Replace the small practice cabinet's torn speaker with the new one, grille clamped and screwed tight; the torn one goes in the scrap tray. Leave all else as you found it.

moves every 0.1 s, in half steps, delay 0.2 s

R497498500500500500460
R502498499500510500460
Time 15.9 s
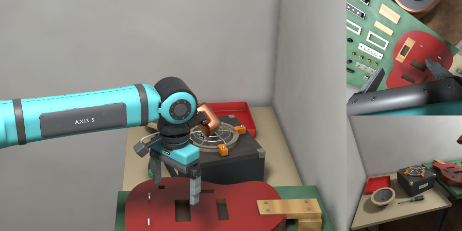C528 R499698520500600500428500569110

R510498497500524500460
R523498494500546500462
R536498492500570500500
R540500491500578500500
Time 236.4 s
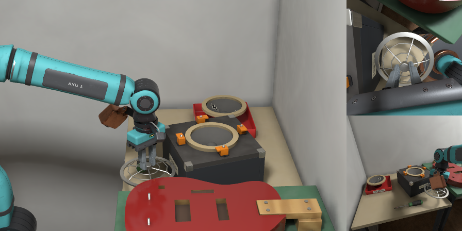C528 R477738612500600500427500432025

R546400523
R575432540
R602458553
R620478561
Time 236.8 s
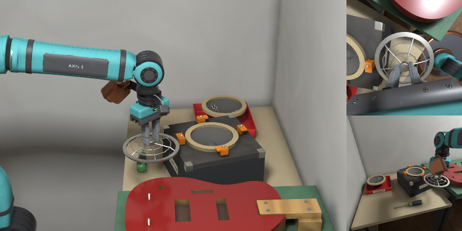C528 R481719614500600500427500432025

R628488566
R632494568
R629494567
R623496565
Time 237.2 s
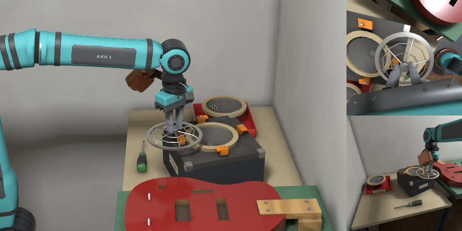C528 R499715624500600500427499432025

R612496557
R588496548
R563496533
R534494520
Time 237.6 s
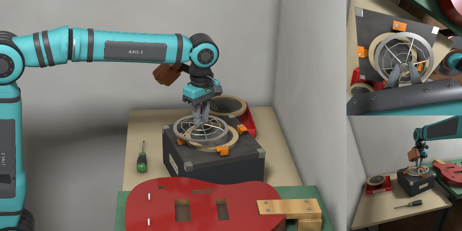C528 R519715633500600500427500432025

hold
R503496505
hold
hold
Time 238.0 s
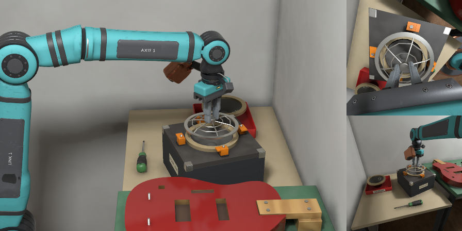C528 R525715637500600500427500432025

hold
R499502498
R499510498
R499522498
R499530498
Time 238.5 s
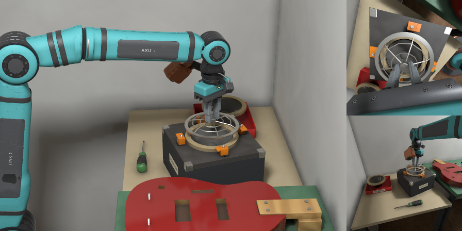C528 R525715637500600500427500432025

R497534500
R497532500
R497524500
R497514500
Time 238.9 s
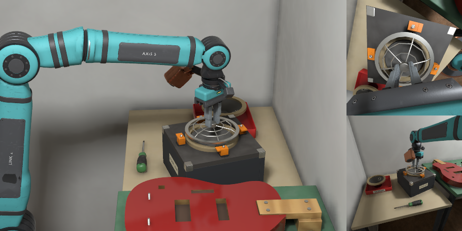C528 R526720637500600500427500432025

R497506500
hold
hold
R497498500500500500510
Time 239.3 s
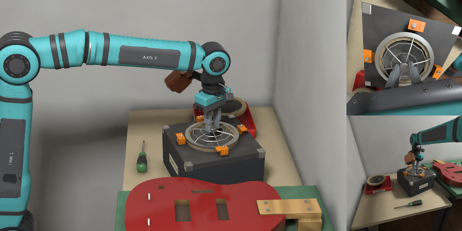C528 R526723637500600500427500432025

hold
hold
hold
hold
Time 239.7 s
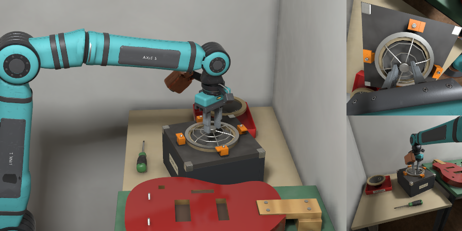C528 R526723636500600500427500432035

R501490502
R508480504500502500500
R531468512500508500500
R558460522500520500500
R592458532500542500500
R612464540500560500500
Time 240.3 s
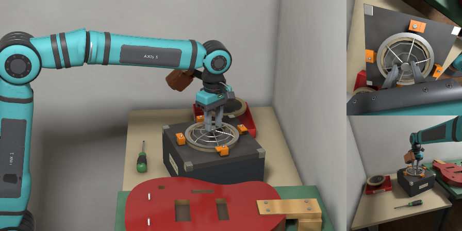C528 R527721637500600500426500433035

R606472538500564500500
R583480529500556500500
R547486518500536497500
R521490509500520497500
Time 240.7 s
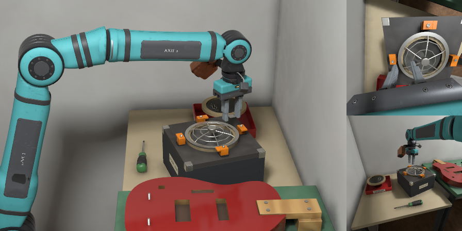C528 R543716642499600500411499454035

hold
hold
hold
hold
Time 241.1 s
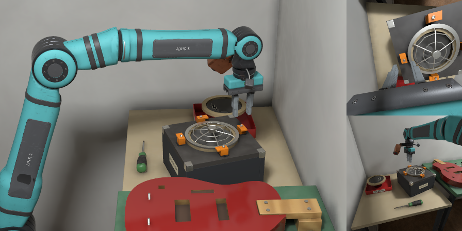C528 R549714644500600500405500469035

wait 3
R497496502
hold
hold
R497506500500500500496
R497518500
R497534500
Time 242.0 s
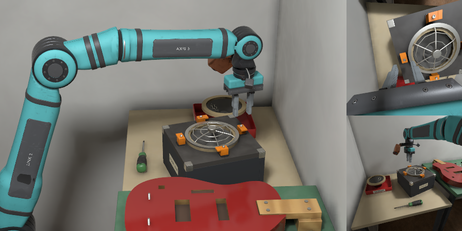C528 R549714645500600500405500469035

R497546500
R496550501
R498546501
R496534501
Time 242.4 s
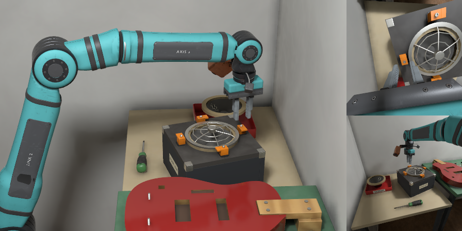C528 R549719645500600500405500469031

R498522501
R497510500
hold
hold
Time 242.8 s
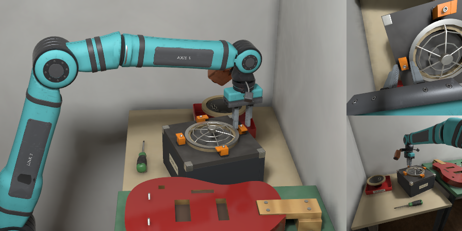C528 R549725645500600500405500469031

hold
hold
R497498502500500500470
R497498502499504498500
R497498502499524498500
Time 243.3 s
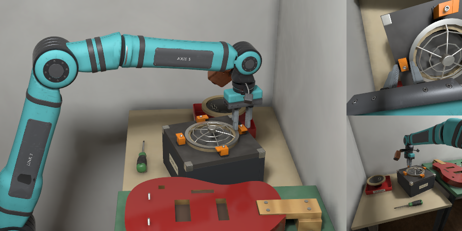C528 R549726645500600500405500469031

R497498500500550500500
R497498500500588500500
R497498500500620500500
R497498500500640500500
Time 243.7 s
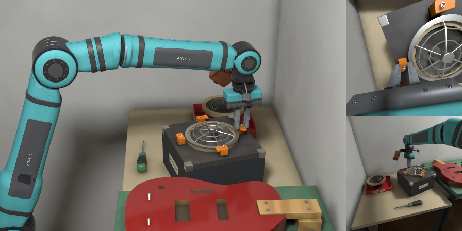C528 R549726645500600500402500479020

R497498500499648498500
R497498500499650498500
R494498499499646498500
R493498497499618498500
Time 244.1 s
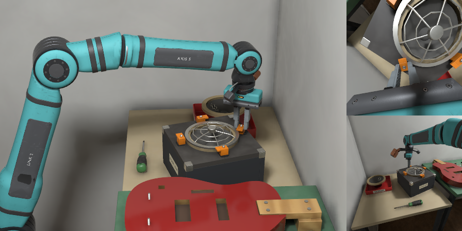C528 R549726645499600500411500546019

R494498495500582500500
R493500497500546500500
R494500499
R492500503
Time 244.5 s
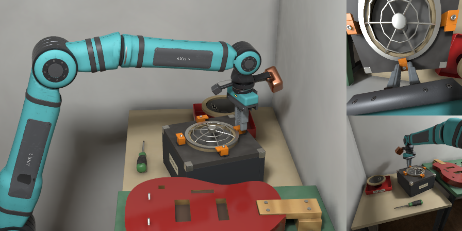C528 R549726645500600500460500592019

R493500505
R495502503
R496504501
R497502500
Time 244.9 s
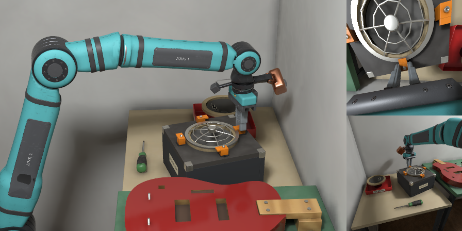C528 R549726645500600500469500595019

hold
hold
R497498500500500500500
hold
hold
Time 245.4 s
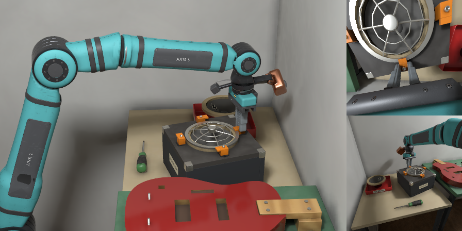C528 R549727645500600500469500595019

hold
R497498500500498500511
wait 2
R498496501
R498494501
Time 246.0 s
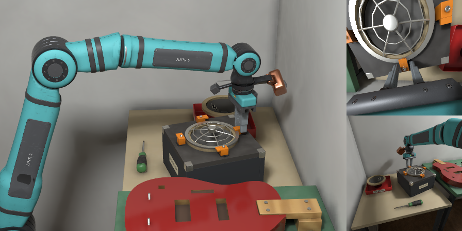C528 R548727644500600500469500595030

R498490501
R493482500500496500500
R481470494500484500500
R462458488500466500500
R429454477500436500500
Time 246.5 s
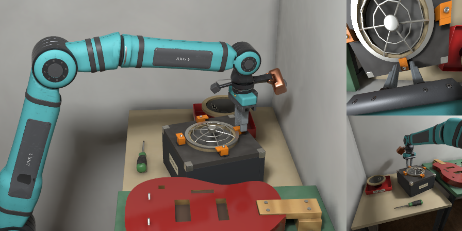C528 R548726645500600500468500595030

R399456469500406500500
R370466460499380498500
R354476454500364500500
R345490451500354500500
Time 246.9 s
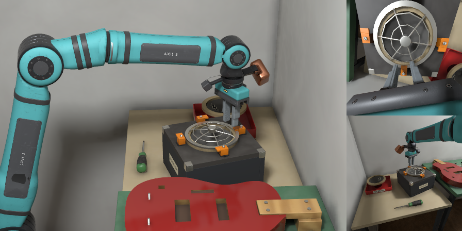C528 R538720641500600500437500578030

R346502450498356501500
R363516456498370501500
R384526462498392501500
R420534474500426503500
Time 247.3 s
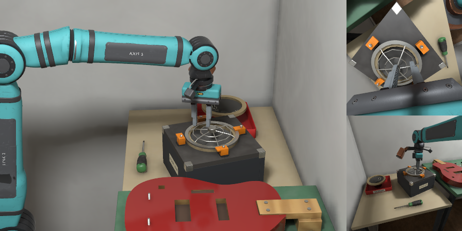C528 R514718634501600500401501512030

R450538485500454503500
R475532493
R490524497
hold
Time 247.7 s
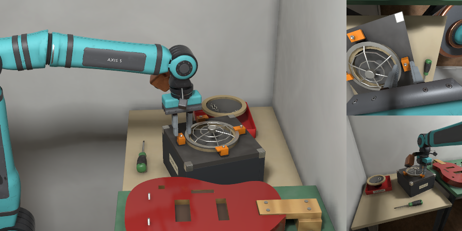C528 R502724630501600500404500471030

hold
R497500500
hold
hold
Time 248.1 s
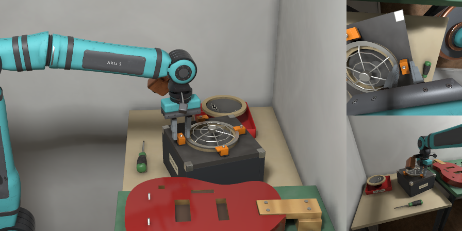C528 R502726629500600500405500469030

R497498500502500499470
hold
R497498500502504499500
R497498500500524500500
R497498500500552500500
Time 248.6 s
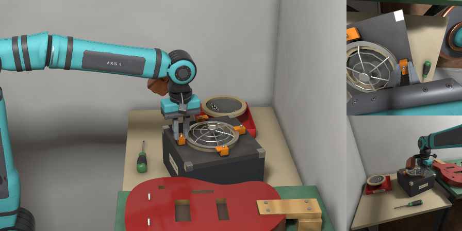C528 R501726629500600500405500469020

R497498500500588500500
R497498500500616500500
R497498500500634500500
R497498500500642500500
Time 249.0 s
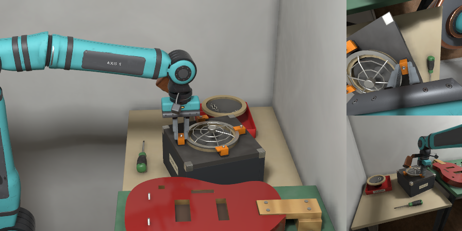C528 R501726629500600500400500499019

R498498501500644500500
R501498502499644498500
R501498502499622498500
R501498504499590498500
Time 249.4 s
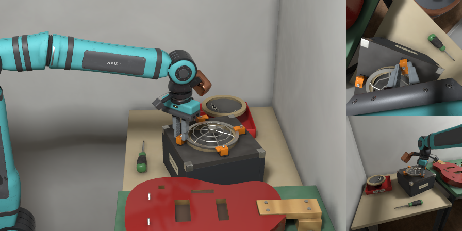C528 R502726629500600500427500568019

R500498503500552500500
R500500500500526500500
R500500497
R501500494
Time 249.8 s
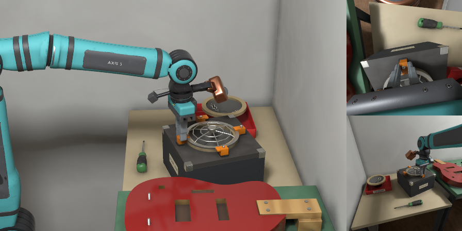C528 R502726630500600500467500594019

R499502496
R497504500
hold
hold
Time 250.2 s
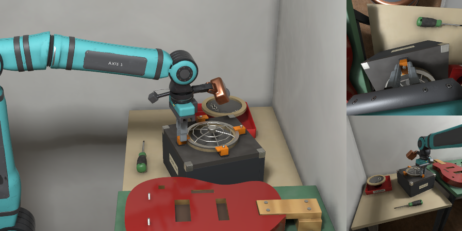C528 R502727629500600500469500595019

R496500501
hold
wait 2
R498500501500500500511
hold
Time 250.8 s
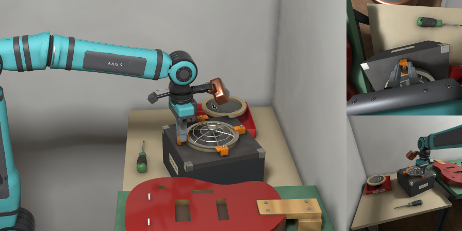C528 R502727629500600500469500595019

hold
hold
R497494500
R497490500
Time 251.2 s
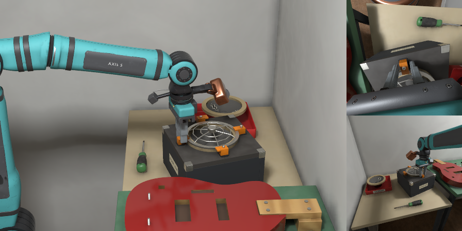C528 R502727630500600500469500595030

R500482497
R511472492
R528466485
R558466468
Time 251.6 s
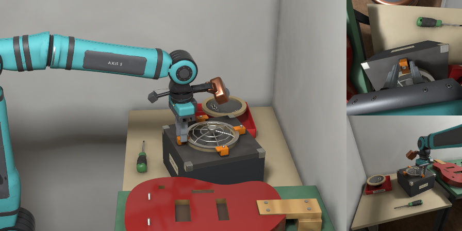C528 R502726629500600500469500595030

R587472453
R612480440
R624488433
R615500437
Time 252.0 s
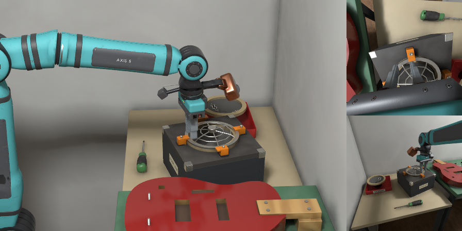C528 R512721624500600500469500595030

R598510447
R563522465
R536526479
R516524491
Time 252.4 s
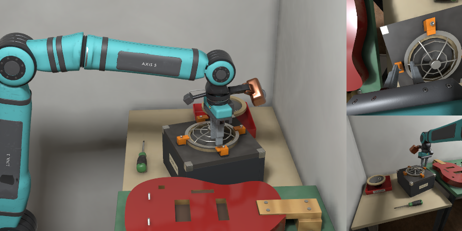C528 R529722615499600500469500595030

R505518497
R500512500
hold
hold
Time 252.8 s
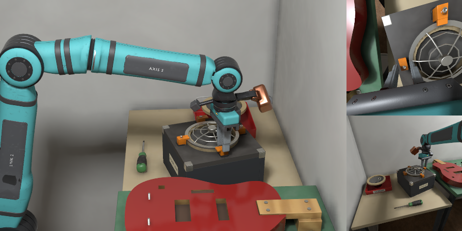C528 R533726613500600500469500595030

hold
R497498500500500500470
hold
hold
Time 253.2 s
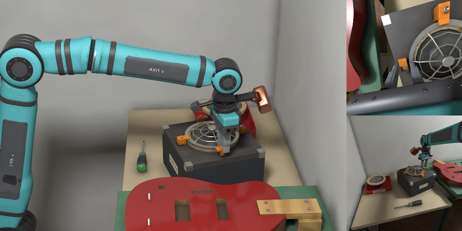C528 R533726613500600500469500595030

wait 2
R498496501499514498500
R498496501499538498500
R498496501500574500500
R497498500500608500500
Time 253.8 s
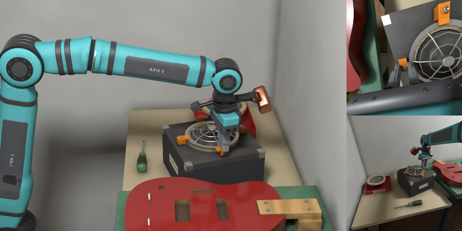C528 R533726613500600500470500595019

R497498500500634500500
R497496500499646498500
R497496502499650498500
R497496502498650501500
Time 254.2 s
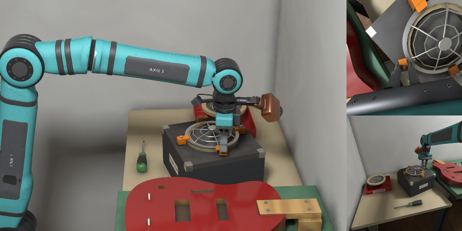C528 R533726613500600500519500598019

R495498503498632501500
R493498505498598501500
R493498505500560500500
R496498505
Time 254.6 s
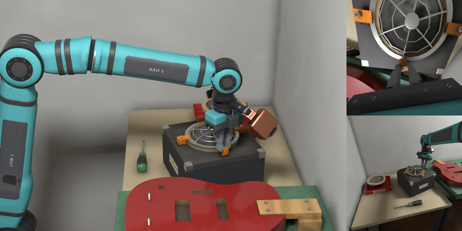C528 R533726613500600500584500555019

R500500503
R501500504
R502500503
R500502500
